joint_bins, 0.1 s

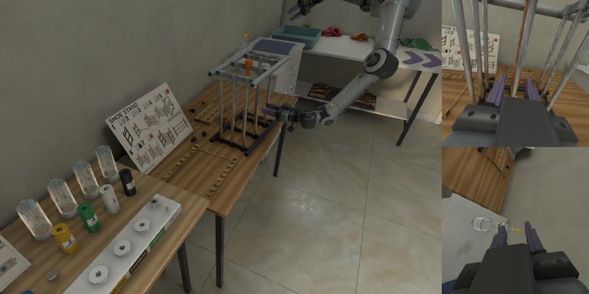R joints 2 55 -2 121 -48 -13 -28, 520 -253 468, 67 55 -50, 37 34 87, 40. L joints -11 47 -36 60 46 36 67, 428 511 206, 99 -15 -4, -15 -99 -2, 42. Torso joints 625. Base. Camera 170 1643 862, 32 -72 -62, -91 -41 0

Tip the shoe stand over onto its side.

128 128 128 128 128 128 128 108 132 124 129 123 127 132 128 114 128 128 128 128
